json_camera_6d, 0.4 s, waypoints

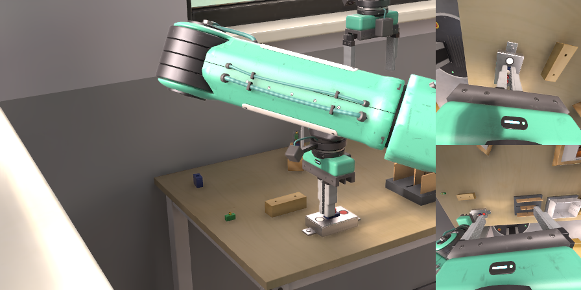R 332 -165 1334, 5 94 34, 85 -22 48, 110. L 220 128 1234, 5 94 34, -45 -28 85, 7. Camera 597, -5 -94 -34
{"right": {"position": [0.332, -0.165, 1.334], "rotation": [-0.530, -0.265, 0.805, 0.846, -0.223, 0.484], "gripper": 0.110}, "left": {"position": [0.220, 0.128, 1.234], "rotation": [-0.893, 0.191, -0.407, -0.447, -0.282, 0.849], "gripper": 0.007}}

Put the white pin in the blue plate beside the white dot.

{"right": {"position": [0.332, -0.164, 1.334], "rotation": [-0.530, -0.266, 0.805, 0.846, -0.223, 0.484], "gripper": 0.110}, "left": {"position": [0.220, 0.129, 1.235], "rotation": [-0.889, 0.190, -0.416, -0.455, -0.281, 0.845], "gripper": 0.020}}
